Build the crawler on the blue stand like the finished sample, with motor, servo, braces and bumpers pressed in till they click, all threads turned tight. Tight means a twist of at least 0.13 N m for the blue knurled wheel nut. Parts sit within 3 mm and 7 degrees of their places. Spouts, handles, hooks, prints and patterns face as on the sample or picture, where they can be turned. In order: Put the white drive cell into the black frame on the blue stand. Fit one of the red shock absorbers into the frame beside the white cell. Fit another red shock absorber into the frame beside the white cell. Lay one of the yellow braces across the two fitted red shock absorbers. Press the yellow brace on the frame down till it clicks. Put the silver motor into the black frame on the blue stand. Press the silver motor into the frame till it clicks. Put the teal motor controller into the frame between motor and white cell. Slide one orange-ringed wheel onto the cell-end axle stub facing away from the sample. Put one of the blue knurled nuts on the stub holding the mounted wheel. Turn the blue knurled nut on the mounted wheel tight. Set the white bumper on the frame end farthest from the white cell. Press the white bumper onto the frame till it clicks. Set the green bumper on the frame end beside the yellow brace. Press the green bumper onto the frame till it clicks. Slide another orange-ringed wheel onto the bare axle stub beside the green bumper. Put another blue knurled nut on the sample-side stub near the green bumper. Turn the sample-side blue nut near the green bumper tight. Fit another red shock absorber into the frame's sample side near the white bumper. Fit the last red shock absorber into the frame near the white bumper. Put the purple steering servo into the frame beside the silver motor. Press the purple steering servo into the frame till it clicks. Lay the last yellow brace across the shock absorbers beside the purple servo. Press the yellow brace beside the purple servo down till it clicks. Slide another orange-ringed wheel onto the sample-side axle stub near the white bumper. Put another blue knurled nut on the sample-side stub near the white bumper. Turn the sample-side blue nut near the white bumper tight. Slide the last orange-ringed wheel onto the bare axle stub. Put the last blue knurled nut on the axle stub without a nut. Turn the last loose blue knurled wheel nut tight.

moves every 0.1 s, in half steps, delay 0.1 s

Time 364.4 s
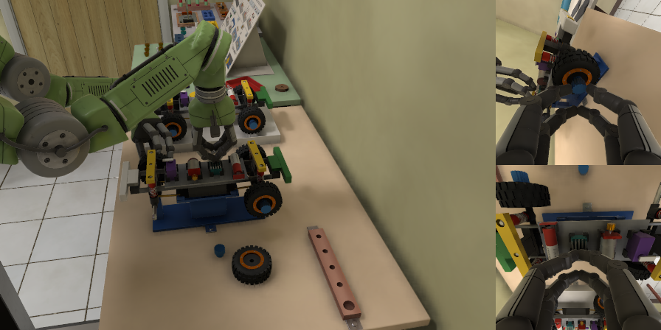C537 R482634435499599516402502482000t518496644i518505645m482505645r482496645e427587375 L447653455546536419447585508020t519519647i518483645m482492644r482507644e381595449

L494510495465484577500t500503500i500499500m500498500r500502500
L492510495462482589500t500504500i500498500m500497500r500503500
L490508497464482595500t500502500
L490504497468480596500
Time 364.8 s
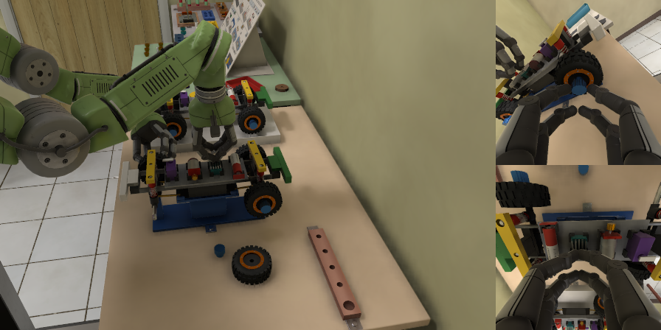C537 R482634435499599516402502482000t518496644i518505645m482505645r482496645e427587375 L446655454535538414412545484025t519522647i518481646m482490644r482509644e386591455

L488500497473480596500t500499499m500495501r500507501
L488498497476480594500t500495499i500500501m500497503r500504503
L490496497480482587500t500493499i500503501
L492496497488484573500r500501502
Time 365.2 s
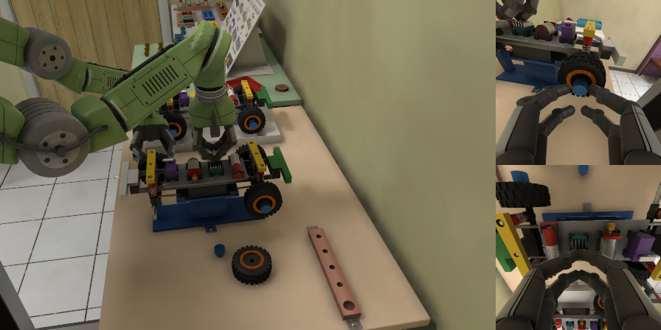C537 R482634435499599516402502482000t518496644i518505645m482505645r482496645e427587375 L443656453520540410409475468024t519520647i518480646m482486645r482514646e392585461

L494496499494488550500t500500499i500504500
L498496500496494528500t500498499i500501499m500501499r500498499
L502496498497498512500t500493497i500507497m500507497r500492497
Lt500487496i500513495m500514494r500485494
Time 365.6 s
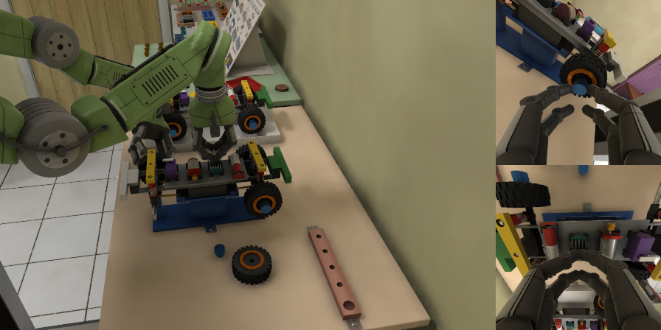C537 R482634435499599516402502482000t518496644i518505645m482505645r482496645e427587375 L442655453513540409424445465021t518520647i518483646m482487646r482513646e395582464

L500500498t500484494i500519492m500518492r500481491
Li500518493r500486494
hold
L502500500503500490500m500511495
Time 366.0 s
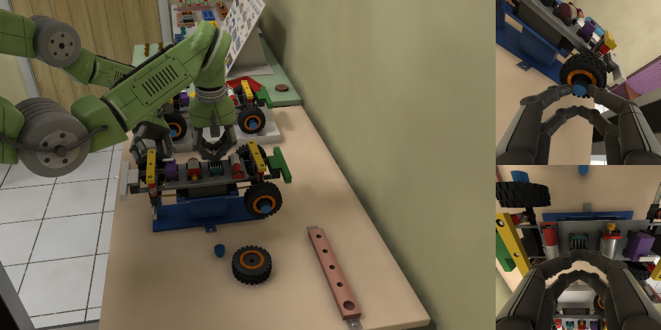C537 R482634435499599516402502482000t518496644i518505645m482505645r482496645e427587375 L441655453513540409424445465017t518518646i518484645m482494643r482505643e395582464

Re496504496 L502500500504504478500e485518485
L504502500508510455500
L508504501512514431500
L510502501517518415500
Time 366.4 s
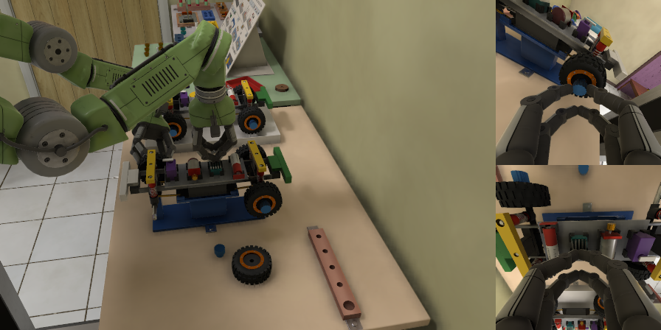C537 R482634435499599516402502482000t518496644i518505645m482505645r482496645e427587374 L443655453520540410409474468017t519517646i518484646m482494643r482505644e391586460

L512500501524520410500
L512498501528520406500
L510496499530520406500
L508494499534520407500
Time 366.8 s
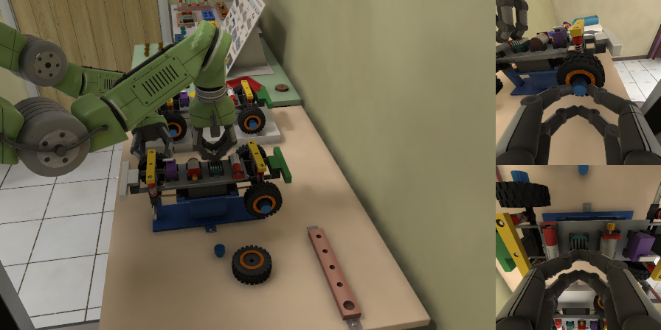C537 R482634435499599516402501482000t518496644i518505645m482505645r482496645e427587374 L445655454532539414408534481016t519518646i518485645m482494643r482505644e385592454

L508492501538518409500t500487495i500513495m500509496r500492496
L504490500540518415500t500486494i500515494m500511495r500490495
L502490498534516429500t500489496i500512496m500509496r500492496
L500496498519508462500t500496499i500505499m500503499r500497499
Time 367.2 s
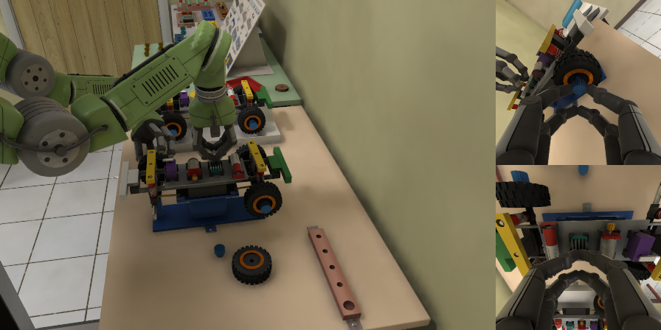C537 R482634435499599516402501482000t518496644i518505645m482505645r482496645e427587375 L447653454546536419447584508016t519517646i518485645m482494643r482505644e381595448

L498502498502500498500t500501500i500500501m500499500r500501500
L498506496485494533500i500499500m500499500r500501500
L496510496471490558500t499502500i500499500m500498500r500502500
L494510495465486577500t500503500i500499500m500498500r500502500
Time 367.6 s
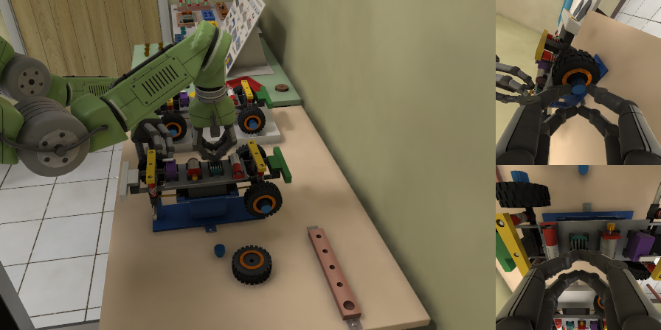C537 R482634435499599516402502482000t518496644i518505645m482505645r482496645e427587374 L447654454544537418437578501021t519519647i518482646m482492644r482507644e382594449

L492510495462482589500t500503500i500498500m500497500r500503500
L492506497464480595500t500501500
L488504497467480598500m500495501r500505501
L488500499471480598500m500493501r500507501
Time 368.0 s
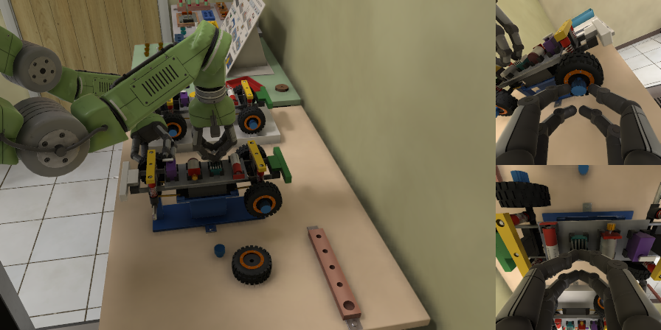C537 R482634435499599516402502482000t518496644i518505645m482505645r482496645e427587374 L445655454531539413406528479025t519521647i518481646m482489644r482509644e388589456

L488500497476480594500t499497500i500501501m500497503r500504503
L490496497483482585500t499494500i500503501m500499502r500502502
L492494497486484571500e517486514
L494496497492488549500t500500499i500505500e509494507
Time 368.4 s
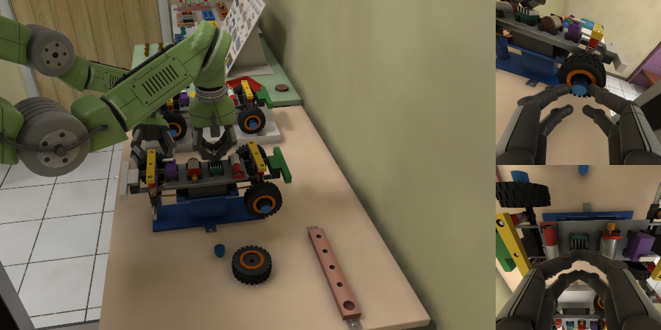C537 R482634435499599516402502482000t518496644i518505645m482505645r482496645e427587375 L442655453517540410414462466021t518519647i518481647m482485646r482515647e393584461

L498498498496494528500t501496498i500504498m500505498r500495498
L502498498500500504500t501490496i500512495m500512495r500488495
L502502498504504482500t500484494i500518492m500518492r500481491
L506502501508510455500t500484494m500515493
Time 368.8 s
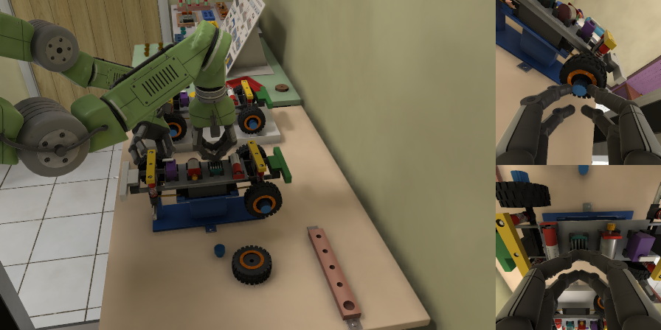C537 R482634435499599516402501482000t518496644i518505645m482505645r482496645e427587374 L442655453514540410422449465018t518518647i518484646m482492644r482508644e393584462

L508504501512514431500i500518493r500488495
L510502501519518415500
L512500501524520408500
L512498501526520406500
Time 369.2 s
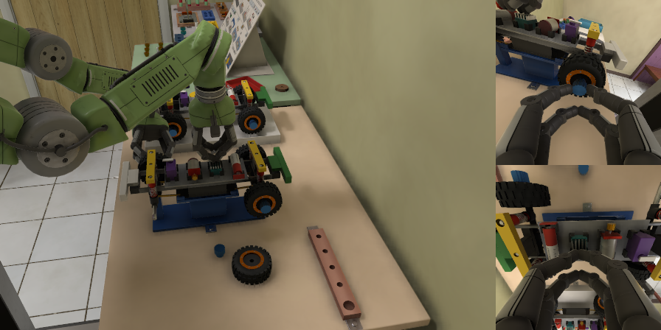C537 R482634435499599516402502482000t518496644i518505645m482505645r482496645e427587374 L444656453525540412404499473017t519517646i518484646m482494643r482505643e388589457

L512496501530520406500
L510492501534520407500
L508490501538518409500
L504490500539516417500
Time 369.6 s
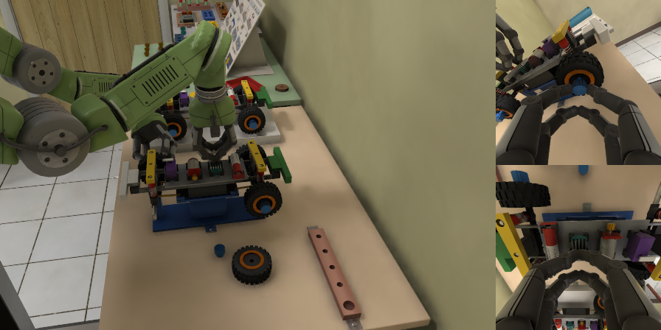C537 R482634435499599516402501482000t518496644i518505645m482505645r482496645e427587375 L447654454539537416424565493016t519518647i518485645m482494643r482505643e383594450

L502490498536514429500t499488495i501512495m500508496r500492496
L500496498519508462500t500496499i500504499m500503499r500497499
L500502498500502498500t500501500i500500501m500499500r500501500
L498506498483496533500t500502500i500499500m500499500r500501500
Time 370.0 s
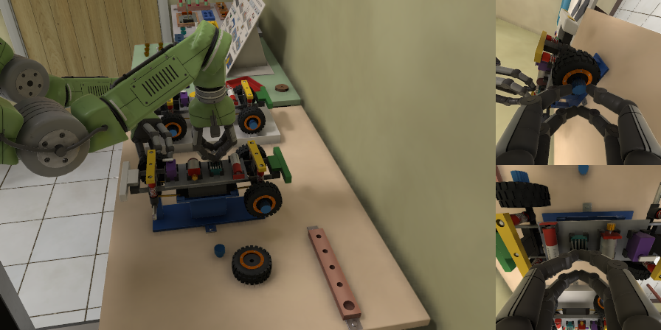C537 R482634435499599516402502482000t518496644i518505645m482505645r482496645e427587375 L447653454548535420455589512018t519518647i518484645m482493643r482506644e380596447

L496508498473490558500t500502500i500499500m500498500r500502500
L494510495467486577500t500502500i500499500m500498500r500502500
L492510495464482589500t500503500i500498500m500497500r500503500
L490508497464480593500t500501500i500498500
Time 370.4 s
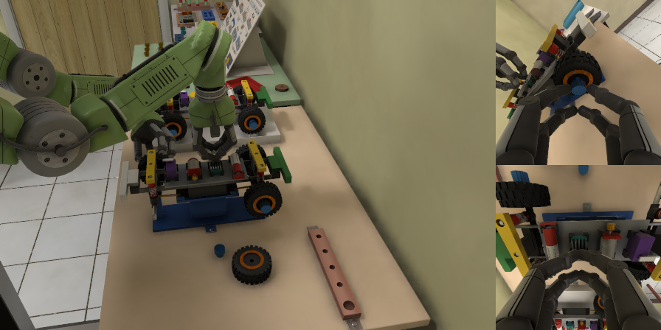C537 R482634435499599516402502482000t518496644i518505645m482505645r482496645e427587374 L446655454538538416421560491022t519520647i518482646m482491644r482508644e384593453

L488504497468480596500m500496501r500504501
L490500497471480596500r500504501e526478528
L488498497475480596500t500496500i500501501m500497503r500504503
L490496499483482585500t500494500i500503501
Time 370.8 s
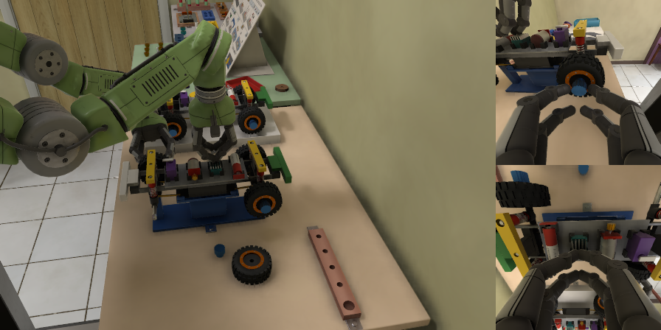C537 R482634435499599516402501482000t518496644i518505645m482505645r482496645e427587374 L443655453522540411406482470024t519521647i518480646m482487645r482512645e390587459

L492496497488484571500t500494500e519482518
L494496497492488549500t500499499i500505500e509494507
L498496498496494528500t500495498i500504498m500505498r500495498
L502500498500500504500t500489495i500512495m500512495r500487494
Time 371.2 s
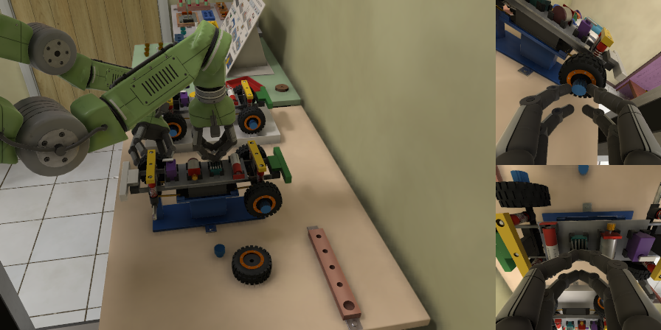C537 R482634435499599516402502482000t518496644i518505645m482505645r482496645e427587374 L441655453514540410422448465020t519519647i518482647m482486647r482514647e393585461

L504502500504504482500t500484494i500518492m500518492r500481491
L506502501508508455500t500484494m500515493
L508502501512514431500t500484494i500517493
L512502501518518413500
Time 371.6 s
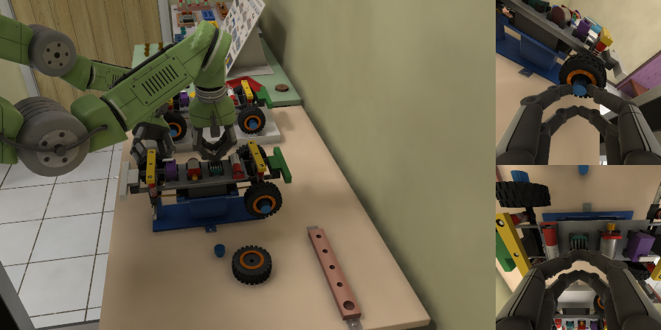C537 R482634435499599516402502482000t518496644i518505645m482505645r482496645e427587374 L442655453518540410412466467017t519517647i518484646m482494643r482505643e390588459

L512502501524520408500
L512498501528518406500
L512494501530518406500
L510492501534520409500
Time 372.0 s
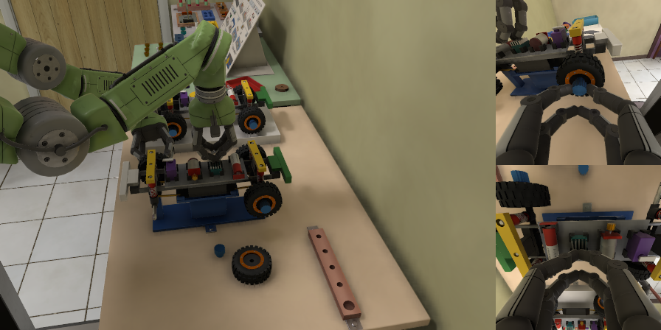C537 R482634435499599516402502482000t518496644i518505645m482505645r482496645e427587374 L445655454533539414408535481016t519517647i518485645m482494643r482505643e385593453

L508492501538520409500
L506490501540518415500
L502490500536514429500
L500494498522508456500
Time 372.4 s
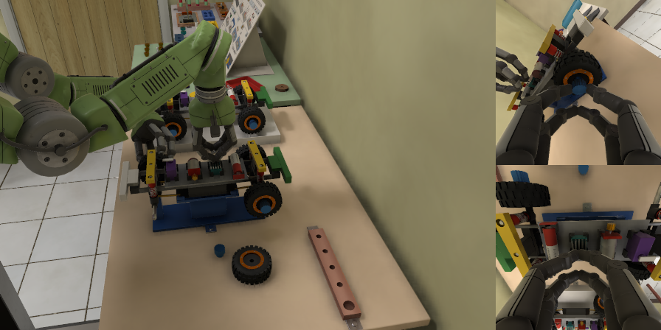C537 R482634435499599516402501482000t518496644i518505645m482505645r482496645e427587374 L448653454546536419447584508016t519517647i518485645m482494643r482505643e380597447

hold
L500502498502502498500
hold
Lt499488495i500512496m500508496r500492496
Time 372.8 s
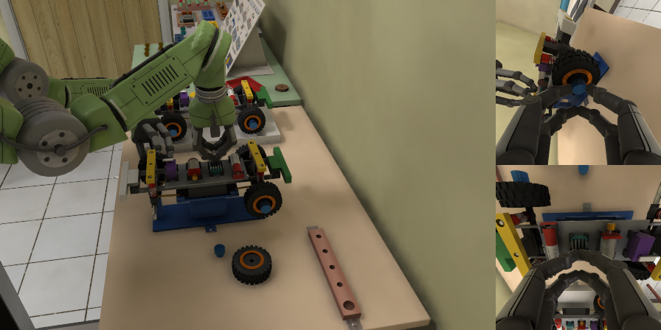C537 R482634435499599516402502482000t518496644i518505645m482505645r482496645e427587374 L448653454549535420458590514016t519517647i518485645m482494643r482505643e380597446

L498502498499500506500t500496499i500504499m500503499r500497499
L498502500495498516500t500501500i500500501m500499500r500501500
L498506498483494537500t500502500i500499500m500499500r500501500
L498508498473490556500t500502500i500499500m500498500r500502500
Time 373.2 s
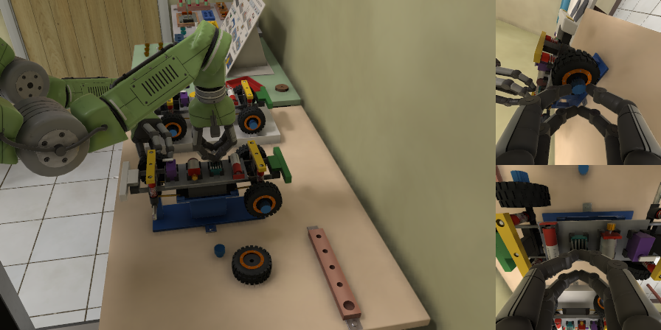C537 R482634435499599516402502482000t518496644i518505645m482505645r482496645e427587374 L447653454547536419451587510019t519518647i518483645m482493644r482507643e381596448

L496510496465486575500t500502500i500499500m500498500r500502500
L492510495462482589500t500504500i500497500m500496500r500504500
L490506497466480595500m500497500r500503500
L488504499468480596500t500501499m500497500r500503500
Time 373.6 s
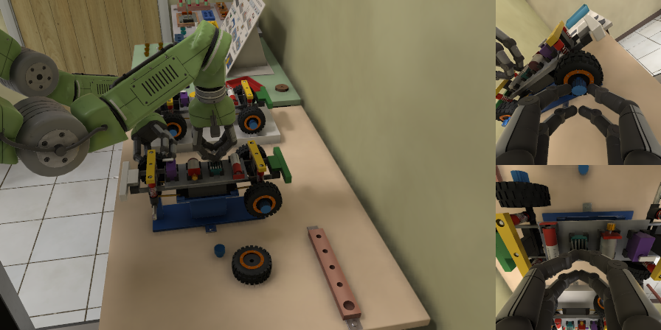C537 R482634435499599516402502482000t518496644i518505645m482505645r482496645e427587374 L446655454535538414412545485025t519522647i518481646m482490644r482509643e386592454

L488502497471480596500m500493502r500507502
L488498497475480596500t499495499i500501501m500497503r500504503
L490496497482482587500t499495500i500503501e524478522
L492496497486484573500t499495500
